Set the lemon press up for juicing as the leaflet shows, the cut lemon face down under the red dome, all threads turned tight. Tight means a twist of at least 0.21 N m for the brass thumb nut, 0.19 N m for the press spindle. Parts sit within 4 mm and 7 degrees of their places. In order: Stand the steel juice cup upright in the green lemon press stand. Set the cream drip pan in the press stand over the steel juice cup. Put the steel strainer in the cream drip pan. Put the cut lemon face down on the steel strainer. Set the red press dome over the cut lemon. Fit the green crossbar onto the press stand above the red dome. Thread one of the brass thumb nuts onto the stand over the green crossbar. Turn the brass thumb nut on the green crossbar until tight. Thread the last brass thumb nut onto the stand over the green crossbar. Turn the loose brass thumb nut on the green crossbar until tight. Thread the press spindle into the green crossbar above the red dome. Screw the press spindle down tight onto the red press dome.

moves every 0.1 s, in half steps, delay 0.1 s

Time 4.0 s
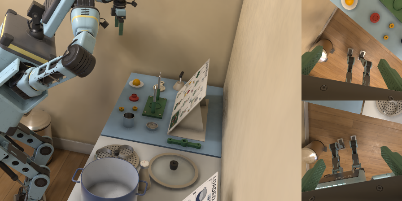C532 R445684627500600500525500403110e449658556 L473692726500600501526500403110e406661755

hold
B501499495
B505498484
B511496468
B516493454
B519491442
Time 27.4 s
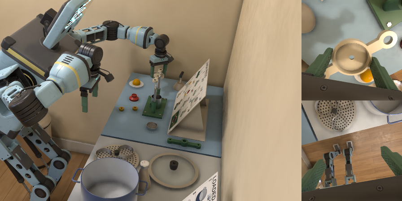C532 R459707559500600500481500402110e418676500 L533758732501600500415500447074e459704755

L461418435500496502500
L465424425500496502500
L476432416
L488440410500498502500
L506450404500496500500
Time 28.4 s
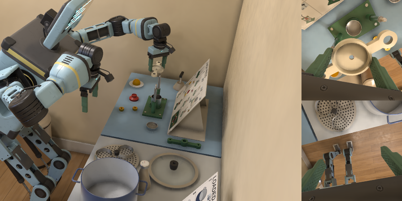C532 R459707559500600500481500402110e418676500 L530728689500600500418500442074e473691737

L508522492e506512494
L502508498
hold
hold
L500510502
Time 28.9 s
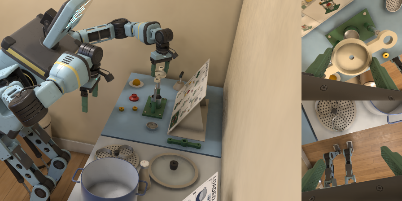C532 R459707559500600500481500402110e417676500 L533732684500600500419500442074e475692734

L500522502
L500532502
L500534500
L498534500
L498532500
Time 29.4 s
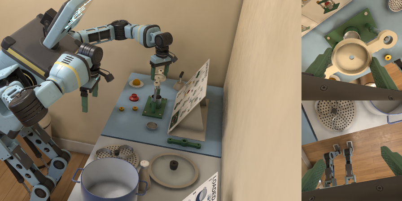C532 R459707559500600500481500402110e417676500 L533738685500600500419500442074e475695735

L500528500
L500520500
L500510500
hold
hold
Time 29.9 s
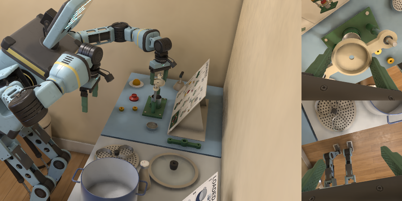C532 R459707559500600500481500402110e417676500 L533745685500600500419500442074e475698735

L500524500
L500548500e500512502
L500562500
L500562500
L500560500
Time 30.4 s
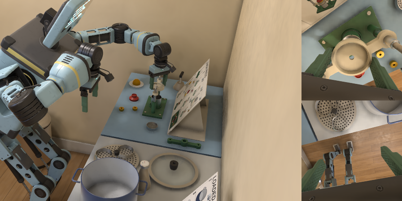C532 R459706559500600500481500402110e417675500 L533753685500600500419500442074e475701736

L500546500
L500524500
L500506500
hold
hold
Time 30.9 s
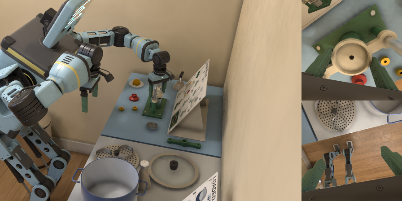C532 R459706559500600500481500402110e417675499 L533763685500600500418500442074e475705736

L498502500500498500514
hold
hold
hold
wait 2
L502478500
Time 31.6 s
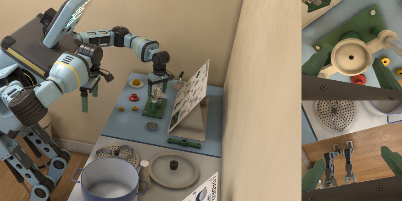C532 R459707559500600500481500402110e417675499 L532763685500600500419500441088e475706736

L502452500
L500428498
L498416490e504462492
L497422466e512462476
L495438442e521468458
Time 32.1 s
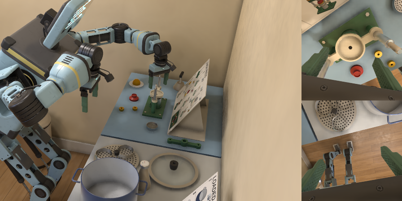C532 R459707559499600500481500402110e418676500 L532747683500600500419500441088e475700735

L495468420
L494504408
L492532408
L494540410500500500493
L494552416e523516436
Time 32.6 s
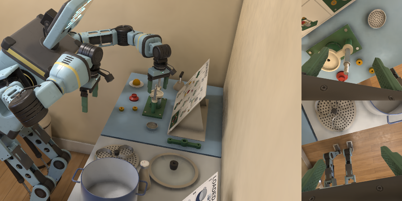C532 R459707559500600500481500402110e418676500 L531745660500600500419500441088e482697722

L493560422
L493568430
L495576438
L497580450
L497580462
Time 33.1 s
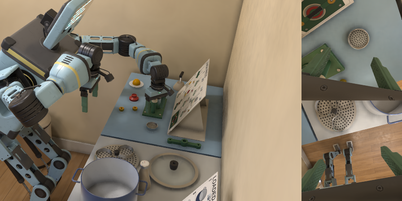C532 R459706559500600500481500402110e418676500 L529763641500600500419500441081e486704706

L498566480e500528480
L498548492
L500524498
hold
hold
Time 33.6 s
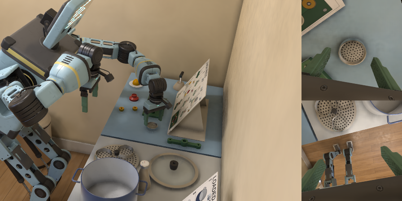C532 R459707559500600500481500402110e418676500 L529777637500600500419500441081e487712700

hold
hold
L498514500
L496526500500500500492
L498530500
L500524500
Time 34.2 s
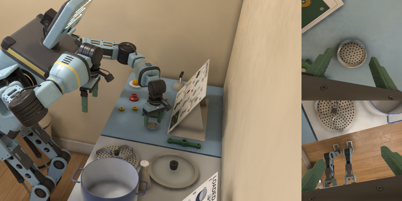C532 R459707559500600500481500402110e417676500 L529780637500600500419500441073e487713700

L500516500
hold
hold
L500500502500500500481
hold
L500500500
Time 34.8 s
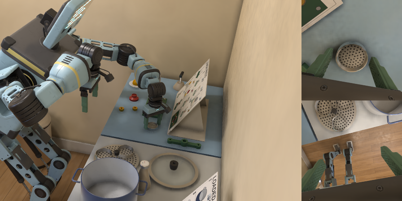C532 R459707559500600500481500402110e417676500 L529783637500600500419500441072e486715700

hold
hold
L500500500500500500494
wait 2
L496476502
L490454506
L470438519e499462538
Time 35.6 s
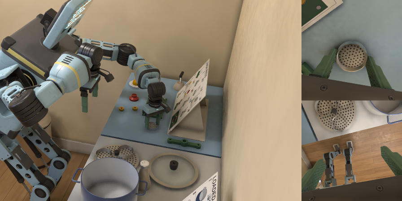C532 R459707559500600500481500402110e418676500 L528781637500600500419500442058e486715701

L447438535
L437440547
L433446555502502502500
L437448563
L443452571
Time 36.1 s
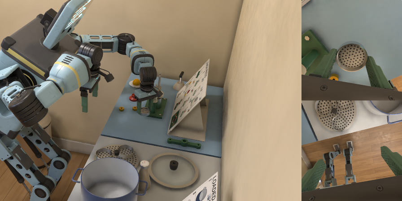C532 R459706559500600500481500402110e418676500 L515765646501600500419501442058e484706717

L462454581e462474583
L484456588
L516462584
L549470579
L571480569
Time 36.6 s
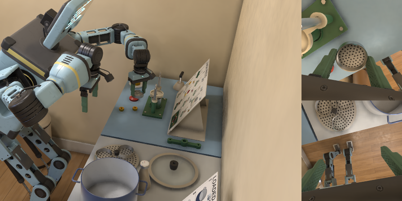C532 R459706559500600500481500402110e418676500 L508753668501600500418500442058e474700737

L583488558500500500500
L585500548e506496490
L579510537e512498480
L556518523
L530526511
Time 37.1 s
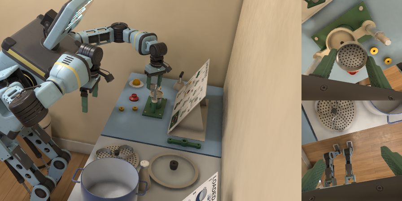C532 R459707559500600500481500402110e418676500 L529751683499600500418499442058e474700737

L510522504
hold
hold
L500508498
L500518498
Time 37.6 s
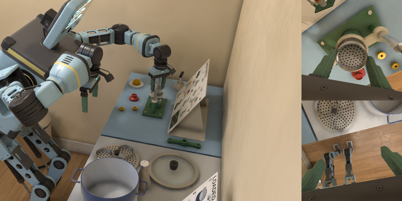C532 R459707559500600500481500402110e418676500 L533754685500600500418500442058e475702736

L498522500
L498520500
L500518500
L500516500
hold
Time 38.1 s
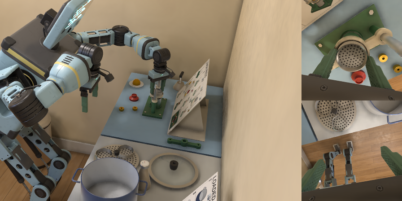C532 R459706559500600500481500402110e418676500 L533760685500600500418500442058e475704736

hold
hold
L500504500500500500515
hold
hold
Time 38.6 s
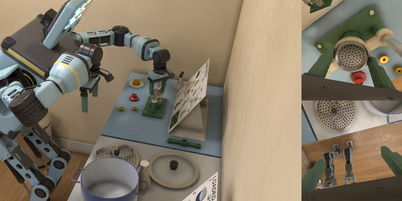C532 R459707559500600500481500402110e418676500 L532761684500600500418500442073e475704736

hold
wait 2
L498482502
L490466504
L462462507
L432472515e465484549
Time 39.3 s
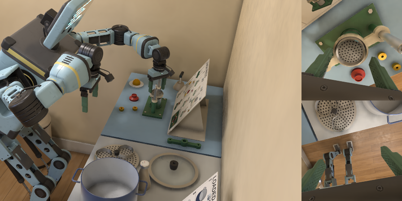C532 R459707559500600500481500402110e418676500 L531756685500600500418500442073e475703737

L414482524e455488559
L405490532e447496563
L405496542e439502565
L409500552e431506565
L421506567e421506567
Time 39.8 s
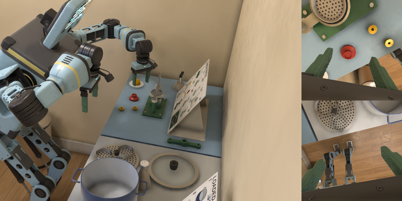C532 R459707559500600500481500402110e417676500 L507753694501600500418501442073e461701753

L433512577500500502494
L452516587
L472518596
L492522600
L510526600500500500500
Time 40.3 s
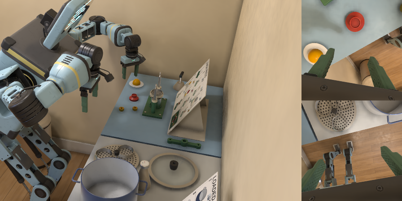C532 R459706559500600500481500402110e418676500 L493756717500600500418500442067e439704768

L524530596
L532532593500500500500
L536538585
L537542575
L527544551
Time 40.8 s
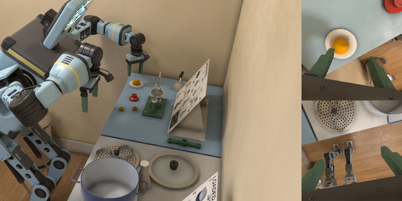C532 R459706559500600500481500402110e418676500 L501766742500600500418499442067e430706772

L516538526
L506522510
L502508502
hold
hold
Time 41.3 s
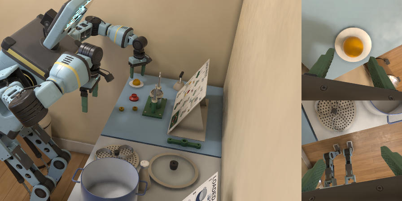C532 R459706559500600500481500402110e418676500 L504772747500600500418500442067e431707771

L498518494
L498534492500500500497
L498538494
L500534498
L500520500500500500497
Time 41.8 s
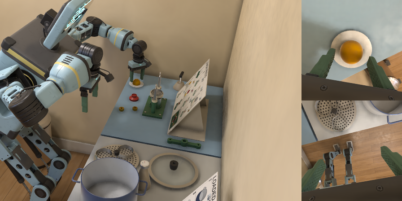C532 R459707559500600500481500402110e418676500 L503779746500600500418500442064e432708771

L500506500
hold
L500500500500500498497
hold
L500500500500500500497
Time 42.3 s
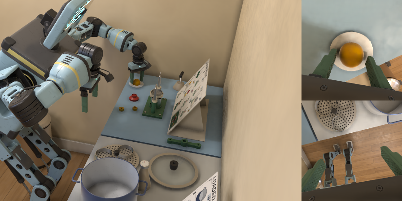C532 R459707559500600500481500402110e418676500 L503780746500600500418500442058e432708771

L500500500
L500500500500500500497
hold
L500500500500500500497
hold
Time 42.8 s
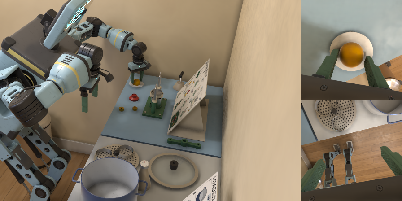C532 R459707559500600500481500402110e418676500 L503780746500600500418500442049e432708771

L500500500500500500497
hold
L500500500500500500497
hold
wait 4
L498476498
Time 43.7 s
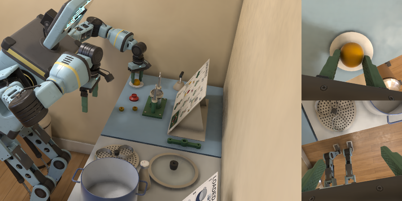C532 R459707559500600500481500402110e418676500 L503781746500600500418500442044e432708771

L498452490
L497436468
L493430442
L493434424500500502500
L498444414e538486487
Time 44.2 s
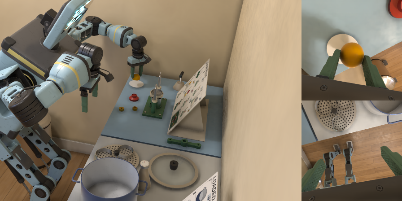C532 R459706559500600500481500402110e418676500 L502766737501600500418501442044e432707771

L506452410e548484481
L514456408e561484471
L524462408
L534464409
L546470411
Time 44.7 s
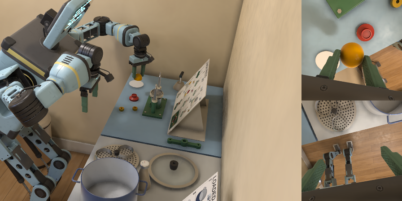C532 R459706559500600500481500402110e418676500 L506754712500600500418500442044e446703764

L556474417
L565480423
L571486429e569482427
L575496437
L573506447
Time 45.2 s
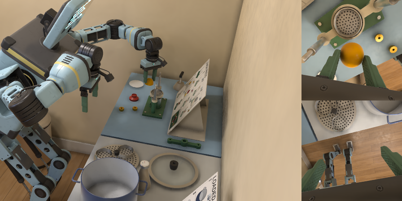C532 R459706559500600500481500402110e418676500 L523748691499600500418500442044e467699747

L551524467
L528530485
L510522496
hold
hold
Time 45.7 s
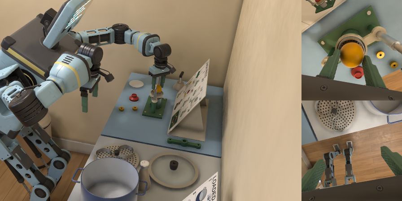C532 R459707559500600500481500402110e417676500 L533753685500600500418500442044e475701735

L502506502
L502514502
L502520502
L500520502
L500518500
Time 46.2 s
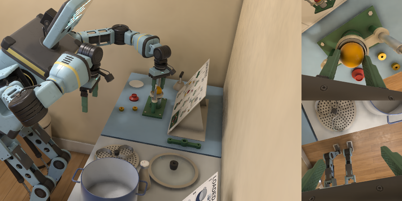C532 R459707559500600500481500402110e417676500 L533756685500600500418500442044e475702736

L500512500
L500506500
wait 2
L500500500500500500497
L500500500500500500496
L500500500500500500508
hold
L500500500500500500515
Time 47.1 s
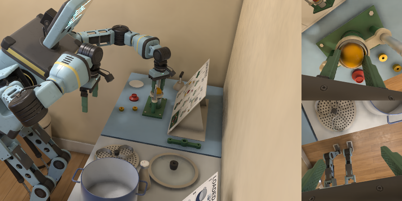C532 R459707559500600500481500402110e417676500 L533758685500600500418500442044e475703736

hold
hold
hold
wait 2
L500478500
L496458498
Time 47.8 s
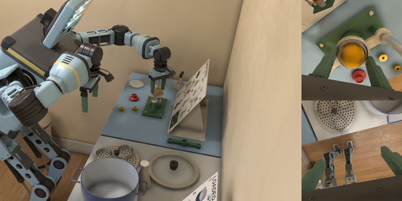C532 R459707559500600500481500402110e417676500 L533757685500600500418500442059e475703736

L476448492500498500500
L452454487502496500500
L424478489502494500500
L406506494500490500500e469500543
L408532516500490502500e455508559
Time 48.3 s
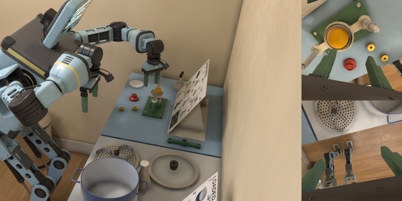C532 R459707559500600500481500402110e417676500 L520748682501600501421501439059e472700740

L419548539498490502493
L439562559498490502500
L459566571500490502500
L473570572500490502500
L485570566500492500500
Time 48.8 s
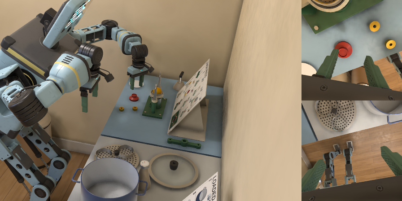C532 R459707559500600500481500402110e417676499 L503762696500600500427500432052e458704756

L493562544500494500500
L498548522
L500528508
hold
hold
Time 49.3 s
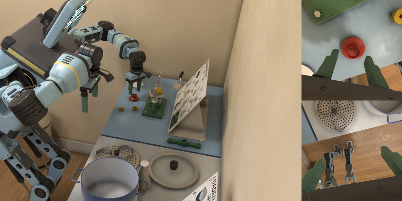C532 R459707559500600500481500402110e417676499 L502775704500600500429500429052e451709761

hold
L500512496
L500522492500500500492
L502526494
L502522496
L500512498
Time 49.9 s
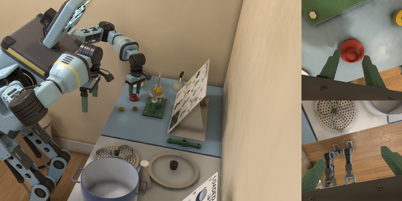C532 R459707559500600500481500402110e417676499 L502779703500600500429500429044e452710760

L500504500
hold
L500500500500500500481
hold
hold
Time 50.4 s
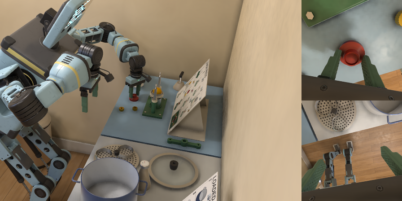C532 R459707559500600500481500402110e417676499 L502780703500600500429500429034e452711760

hold
hold
L500498500500500500493
L500498500500500500504
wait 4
L500478500e500486502
L502454500500498500500
L510432494500494500500
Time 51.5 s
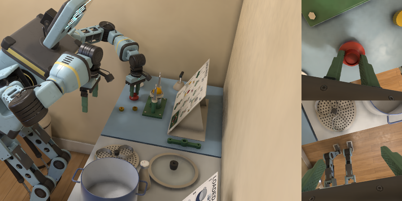C532 R459707559500600500481500402110e417676500 L502777703500600500429500429030e452709760

L518418488500490500500
L532412481502486500500
L542416475502484500500
L553424469500484500500
L561432465500484500500e551470451
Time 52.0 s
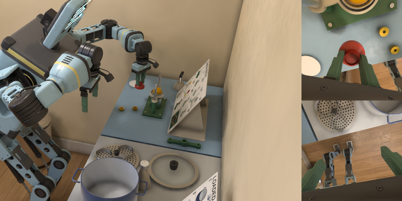C532 R459706559500600500481500402110e418676500 L510755698500600500438500421030e457704756

L567440459500484500500e555470441
L571450457500486500500e553472437
L569468457500488500500
L565484463500490498500
L544504475500494498500
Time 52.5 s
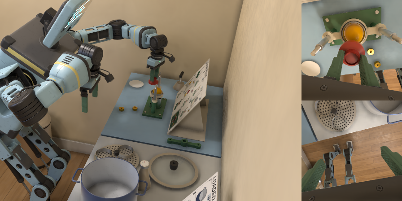C532 R459707559500600500481499402110e417675499 L528742687499600500449500414030e471697741

L522520488
L506518498
L500506500
hold
hold
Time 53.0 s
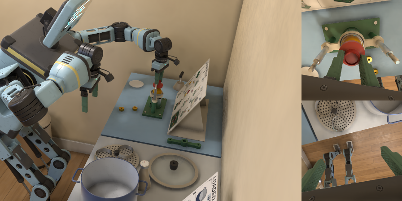C532 R459706559500600500481500402110e417675499 L533745685500600500451500413030e475698735

L498508498
L498518498
L498522498
L500522500
L500520500
L500516500
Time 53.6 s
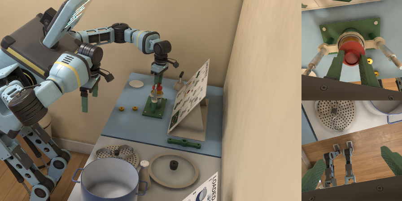C532 R459707559500600500481500402110e417675499 L532749684500600500451500413030e475700735

L500508500
hold
hold
L500500500500500500514
hold
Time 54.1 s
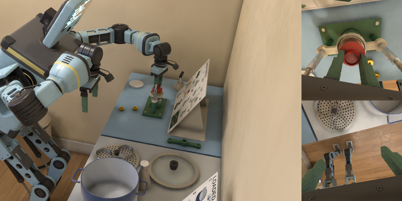C532 R459707559500600500481500402110e417675499 L533751684500600500451500413030e475701736

hold
hold
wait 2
L500476500
L500448500
L500424500e500462496
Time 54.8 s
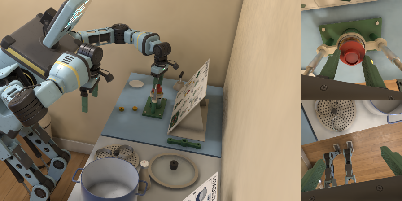C532 R459707559500600500481500402110e417675499 L533749685500600500451500413044e475700736

L500414500
L500422500
L500442500
L500472500
hold
